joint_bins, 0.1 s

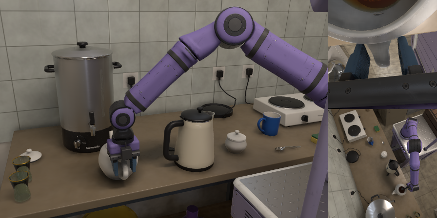R joints -53 55 20 83 -23 47 81, 521 584 80, -1 -1 -100, 2 -100 1, 47. Camera -309 763 611, 87 -33 -36, -35 -94 2

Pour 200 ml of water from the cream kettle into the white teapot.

126 123 126 131 127 127 131 127
